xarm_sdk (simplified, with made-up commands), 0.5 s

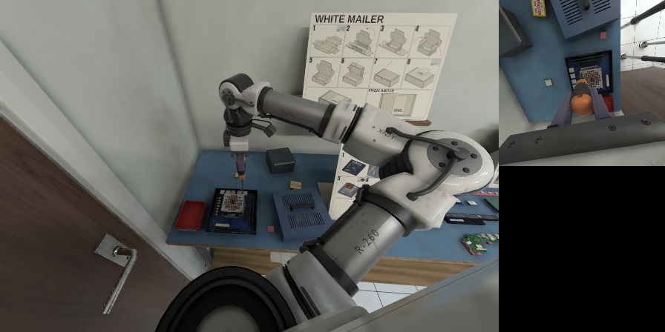R 626 -108 250, 0 -1 -100, -96 28 0, 31. Base. Head -16 45. Camera 248 -23 622, 68 -20 -71, -28 -96 0
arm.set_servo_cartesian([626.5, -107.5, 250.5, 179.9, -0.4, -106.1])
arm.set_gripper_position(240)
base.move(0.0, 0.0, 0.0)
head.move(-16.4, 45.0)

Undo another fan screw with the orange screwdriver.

arm.set_servo_cartesian([628.6, -109.3, 246.9, 179.9, -0.4, -106.0])
arm.set_gripper_position(166)
